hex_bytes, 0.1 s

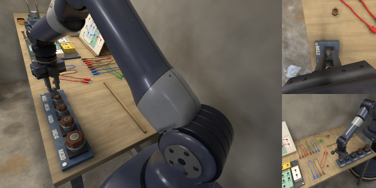R -318 425 545, -1 100 0, 63 0 78, 22. Base. Camera 483, 9 59 80, 99 -15 0

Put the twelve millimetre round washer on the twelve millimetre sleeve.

7FB7FB803800800800B26800800800
